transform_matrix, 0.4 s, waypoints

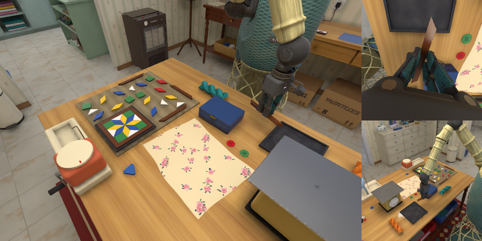R 578 27 110, 0 -1 -100, 77 -63 1, 17. Base. Camera 1185 -66 577, -64 -29 -71, -40 92 -1
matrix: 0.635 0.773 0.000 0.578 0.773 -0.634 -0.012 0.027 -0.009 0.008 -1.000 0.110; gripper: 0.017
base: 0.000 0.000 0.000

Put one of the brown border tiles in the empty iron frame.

matrix: 0.421 0.907 0.002 0.561 0.907 -0.421 -0.006 0.181 -0.005 0.005 -1.000 0.085; gripper: 0.011
